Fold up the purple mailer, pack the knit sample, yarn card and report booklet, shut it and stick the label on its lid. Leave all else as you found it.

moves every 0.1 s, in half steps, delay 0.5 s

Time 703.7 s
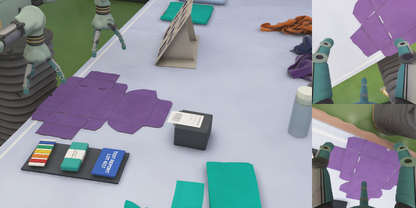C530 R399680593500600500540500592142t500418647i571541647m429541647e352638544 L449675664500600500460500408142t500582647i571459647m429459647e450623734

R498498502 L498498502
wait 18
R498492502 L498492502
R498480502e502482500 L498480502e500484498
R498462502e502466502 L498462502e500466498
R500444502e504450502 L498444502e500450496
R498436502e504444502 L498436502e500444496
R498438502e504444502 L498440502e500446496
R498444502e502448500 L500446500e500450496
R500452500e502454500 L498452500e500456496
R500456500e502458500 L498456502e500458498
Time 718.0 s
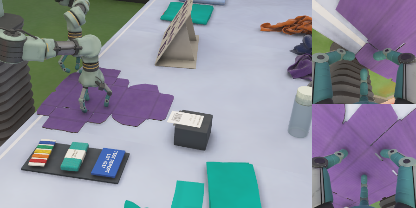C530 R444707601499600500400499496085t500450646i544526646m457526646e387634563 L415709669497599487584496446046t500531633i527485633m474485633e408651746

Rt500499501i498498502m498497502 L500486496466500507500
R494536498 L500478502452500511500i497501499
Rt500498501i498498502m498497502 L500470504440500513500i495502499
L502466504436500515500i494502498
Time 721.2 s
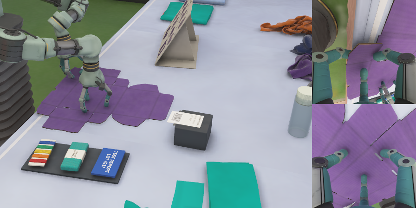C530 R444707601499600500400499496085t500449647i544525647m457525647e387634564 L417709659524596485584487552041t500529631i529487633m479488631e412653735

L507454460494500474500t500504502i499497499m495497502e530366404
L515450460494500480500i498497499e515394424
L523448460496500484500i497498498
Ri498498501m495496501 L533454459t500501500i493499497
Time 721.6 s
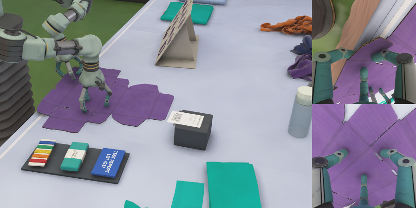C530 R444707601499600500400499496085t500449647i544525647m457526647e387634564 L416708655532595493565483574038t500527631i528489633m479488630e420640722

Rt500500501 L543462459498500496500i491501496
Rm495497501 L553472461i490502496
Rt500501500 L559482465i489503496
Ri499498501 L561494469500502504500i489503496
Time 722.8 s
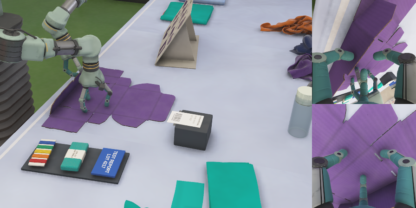C530 R444707601500600501400500496084t500449646i543524646m455521645e387634564 L432697639543590491563477575046t500531633i528485628m474485633e424619708

L492490506496502488500i500498506
Ri500501502 L480478512494500480500i501498506
Ri500501502m498505502 L470470516494500476500i504498505
Rm498506502 L466468521494500478500i505499504
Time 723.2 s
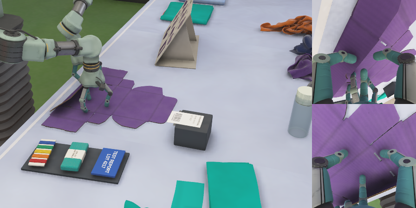C530 R445707601499600501400499496084t500450646i543524646m454521646e387634564 L438702638531595494565484574042t500531633i521486628m474485633e424622706

Rm499506501 L464476529496502482500i506499503
Rm499507501 L465484535498502488500i505500501
L467490539498500490500i504501500
Ri501501502m500508501 L471492542i502501499
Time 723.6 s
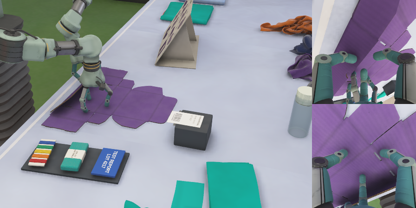C530 R445707601499600501400499496084t500450646i543525647m455522647e388634564 L437700639537592492564481575042t500531633i520484632m474485633e424619709

Rm500509501 L475498546i501502498
L479502552i499501498
Rm500509501 L481506552i499501498e495498546
L485504542
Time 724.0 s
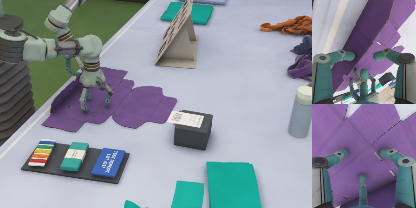C530 R445707601499600500400499497084t500450646i543525647m455522647e388634564 L431695644547588489562476575046t500531633i527483636m474485633e423617712

Rm500510501 L490502524i499500499
Rt500499500
Ri500500501
Rm500510502
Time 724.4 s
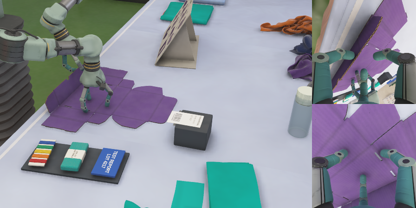C530 R445707602499600500400499497085t500450646i544526647m455523646e388634564 L427695653549587489561475575046t500531633i528485634m474485633e423616720

Rm501511502
Ri500499501
Rm501511502
Ri499499502 L502500496
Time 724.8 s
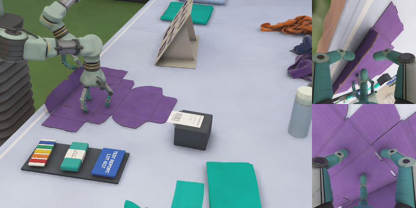C530 R445707602499600499400499497085t500450646i544526647m456524646e388633565 L425696658549587489561475575045t500531633i527485633m474485633e422616722

Rm501512502
hold
hold
Ri498498502m500513501 L514502510500504500500
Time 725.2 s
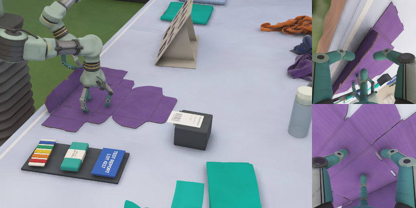C530 R445707602499600500400499497086t500449646i545526646m456524646e388634564 L425696658549587489561475575045t500531633i527485633m474485633e422616722

L530506522500506502500
L541508535498508504500
Rm501513501 L541510535498510504500
L541508535498510504500
Re492526496 L543510531498510506500e481500556
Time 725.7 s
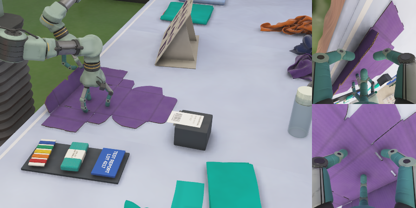C530 R445707602499600500400499497086t500449646i545526647m456524647e388634564 L425696657549587489561475575045t500531633i527485633m474485633e422616723

L554508511492506516500
Ri498498501 L560510489486500526500
L560512471481490540500
L553516463483482552500
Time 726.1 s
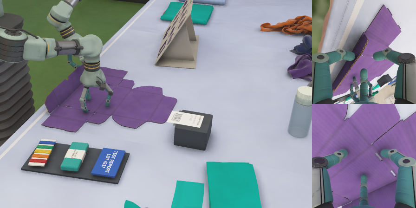C530 R445707602499600500400499497086t500449646i544526647m456525647e388633564 L432698663546588486565477572045t500531633i527485633m474485633e419618735

Ri497498501m501512500 L539516459487472560500
L525518456493466564500
L511514460501462562500
Rt500501500i497497502 L501508466511462554500i499499500
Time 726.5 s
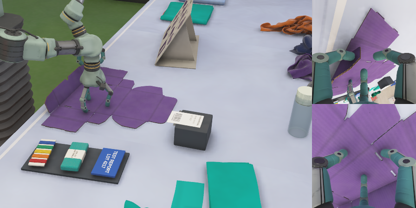C530 R445707602499600500400499497086t500449646i544526647m456525647e387634564 L441700665536591480569489571046t500531633i527485633m474485633e417619740

Rm501511501 L491500468521462536500
L483494466532466517500
L475492460532478499500
Rm501509501 L469494457526490486500
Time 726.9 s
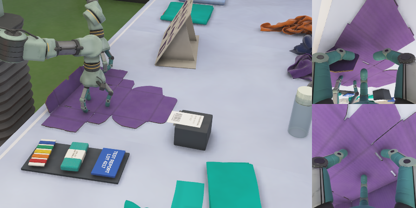C530 R445707602499600500400499497086t500449646i544526646m456526646e387634564 L447703658505597477555517582046t500531633i527485633m474485633e420623731

Rm501508502 L461500461518498482500
Ri497497502 L459506467510500482500e503486462
Rm501507502 L462510477506500488500e500494472
Ri497497502 L468510483i500499500e500500482
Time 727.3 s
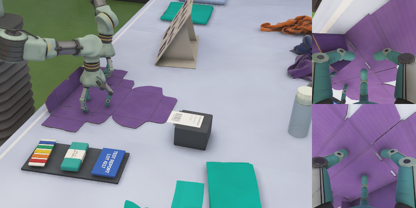C530 R445707602499600500400499497087t500449646i544526646m456528646e387634564 L445704653489599489531514594045t500531633i527485633m474485633e423621717

Rm501507502 L476510492e500506490
Rm501506502 L486504494
hold
L500498500498500502500i501500500
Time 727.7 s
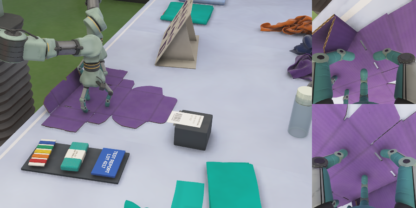C530 R445707602499600500400499497086t500450646i544525646m456527646e387633564 L439704647499600499530501595045t500531633i526484633m474485633e424618709

Ri497498502m501505501 L516490512494500510500
L534482525486500518500
L547476535482500524500i501500500
Rm502505501 L547474537480500524500i501500500
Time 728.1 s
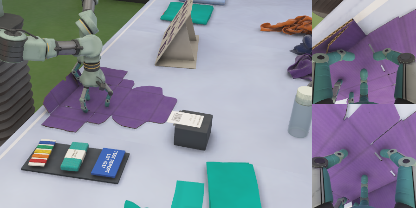C530 R445707602499600500400499497085t500450646i544525647m456527647e387634564 L435705645500600500530500595045t500531633i526484632m474485633e424618708

L537468539484500514500
Rm502504501 L523460540486498502500
L513456542490498492500
Rt500499500i497499501 L511456540490504488500
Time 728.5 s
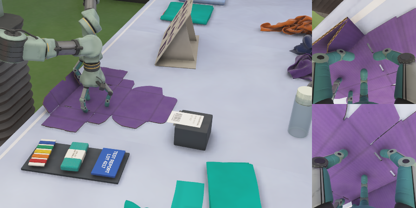C530 R445707601499600500400499497085t500450646i543525647m456527647e388634564 L439703648494600495530507595045t500531633i526484632m474485633e423619714

L519464534490530484500
Rm502503501 L532474525490560478500
Rm502503502 L542486513492580474500
L548496505494588472500
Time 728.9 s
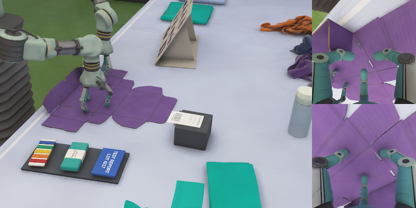C530 R445707602499600500400499497085t500450646i544525647m456527646e388634564 L445698655486598485528519594046t500531633i527484632m474485633e422618725

L552504497496590472500
Ri497500502m502502502 L556508493498590470500
L556514491498590470500
Rt500499501 L556516491500590470500
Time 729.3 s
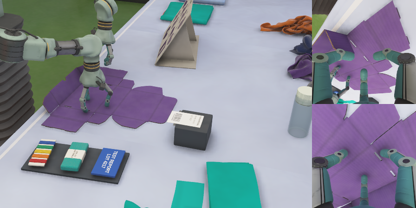C530 R445707602499600500400499497085t500450646i544525646m456526646e387634564 L449692661493598480550520584046t500531633i527484632m474485633e420615731

L554522489502590470500
L552526485502590470500
L550534483504588470500
Rm502501502 L544540481504588470500
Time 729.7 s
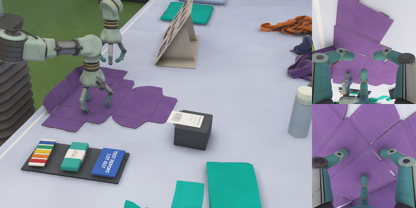C530 R445707602499600500400499497085t500450646i544525646m456526646e387634564 L458693660500598480589509544046t500531633i527484632m474485633e421615728

L534550481506582470500
Rt500499500i497501502m503501502 L524552480506572474500
L512538486504546482500
L506518492502522490500
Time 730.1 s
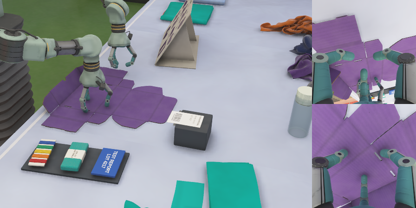C530 R445707602499600500400499497085t500450647i544525647m456526647e387634564 L468697659506598479599492490046t500531633i527484632m474485633e422619722

Rm503500501
hold
Rt500499499i497501501
L500500498
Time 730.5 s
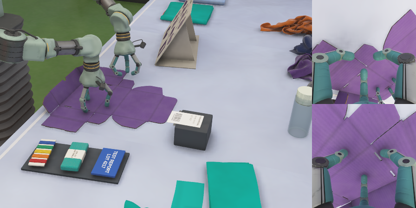C530 R445707602499600500400499496085t500450647i544525647m456526647e387634564 L474705655512597478580478445046t500531633i527484632m474485633e423625717

L500508496
L500518494500498500500
Rt500501501i497502502m503500502 L500520494
L500516494
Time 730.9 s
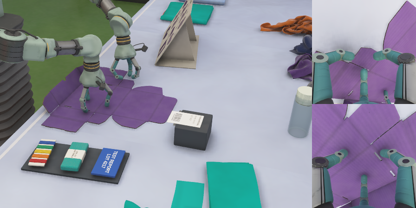C530 R445707602499600500400499496085t500449647i544525647m456526646e387634564 L475707655513597478577476441046t500531633i527484632m474485633e423625717

Rm503499502 L498508490
L496502486
L494500484
Rt500501500 L494498486498500502500
Rm504499501 L496492492484502502500i499501500
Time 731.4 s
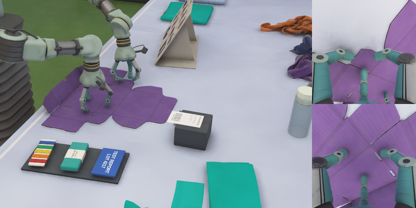C530 R445707602499600500400499496086t500449646i544525646m456526646e387634564 L475709654513597478577476441046t500531633i527484632m474485633e423628716

L496486496466508503500
Rm504498501 L494478502448516501500
Rt500501499 L494470506438522501500i495503499
L492464506434528497500i493503498
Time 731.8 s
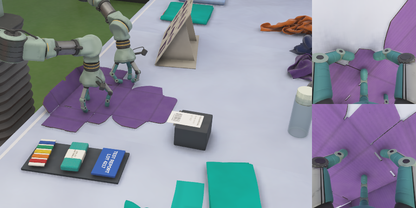C530 R445707602499600500400499496085t500449647i544525646m456526647e387634564 L475710652514597478577476441047t500531633i528484632m474485633e423628714

L492460502434530493500i492504498
Ri497502501 L490460496444530491500i491504498
Rt500499501m503498502 L490464486458524491500i491505498
L487472462488516496500i491504498
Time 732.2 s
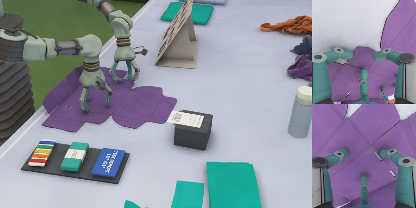C530 R445707602499600500400499496085t500449647i544525647m456526646e387634564 L474707652510590457574465443049t500531633i532482634m474485633e420634727

Ri496503502 L485484444514506500500
L483488438528498500500i497500502
Rm502498502 L483496444528494498500i501497505
Ri496503502 L485500454526494494500i506493509
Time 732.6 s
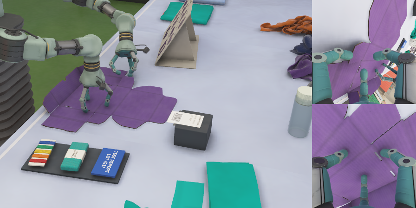C530 R445707602499600500400499496085t500450646i545525646m457526646e387634564 L473700653503568427563442448047t500531633i529484632m474485633e415643736

Rt500499500 L487504458524494494500i510490510
L491498460522494494500i508493506
L491498462520494494500i506496503e515462456
L491502464520494494500i504498501
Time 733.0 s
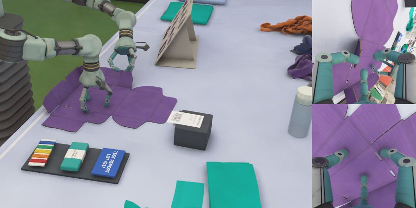C530 R445707602499600500400499496085t500450647i544525646m456525647e387634564 L471695646502573431560444443037t500531633i517492625m474485633e419637731

L489504462518494494500
Ri496504501 L489510458520494494500i501501499
Rm503497501 L487518452520494494500i500501498
L487524450518494494500i499502498
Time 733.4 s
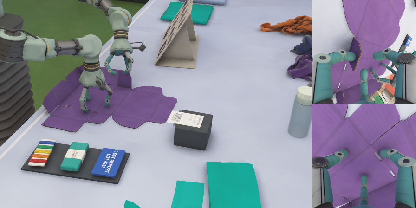C530 R445707602499600500400499496085t500450647i544525647m456526647e387634564 L469696639507581442560451438046t500531633i526483635m474485633e421631724

L489528456514496496500i498502498
L491530462i497502498
L491532468i497502499
L492532474i498502499
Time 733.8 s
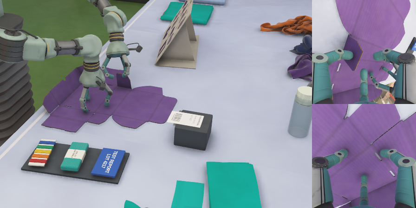C530 R445707602499600500400499496085t500450647i544525647m456526647e387634564 L467697633512587453561456434048t500531633i530482635m474485633e423626715

Rt500498500m504497502 L494528482i498502500
Ri497504502 L496520488
L498508498
Rm504497501 L504480514
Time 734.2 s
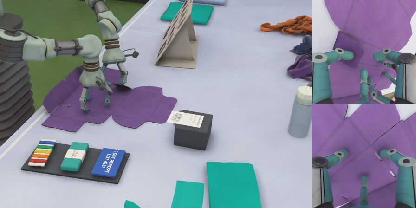C530 R445707602499600500400499495085t500450647i544525646m456525646e387634564 L465702626515590460562460432047t500531633i528483633m474485633e423627706

Ri497505502 L508456528i500499501
L513436540
Rt500500499m505497501 L511434542i501499501
L513442544
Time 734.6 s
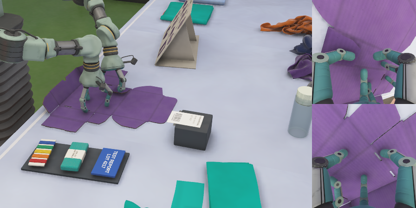C530 R445707602499600500400499495085t500449647i544525646m456525647e387634564 L465707623515590460562460432045t500531633i526486632m474485633e423630703

Rt500501500 L513450542
L511458540
L511462536
L508474524
